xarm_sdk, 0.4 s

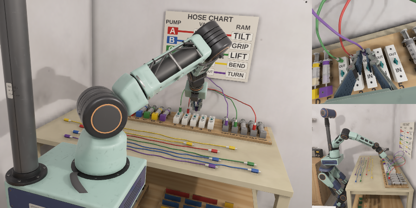R 756 -158 889, 67 -1 -75, 0 -100 1, 13. Camera -521 -281 1295, 92 24 -31, 28 -96 7
arm.set_servo_cartesian([756.0, -157.8, 889.4, 179.3, -41.8, 0.4])
arm.set_gripper_position(77)

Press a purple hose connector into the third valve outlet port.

arm.set_servo_cartesian([756.5, -157.8, 885.6, 179.4, -41.7, 0.3])
arm.set_gripper_position(0)
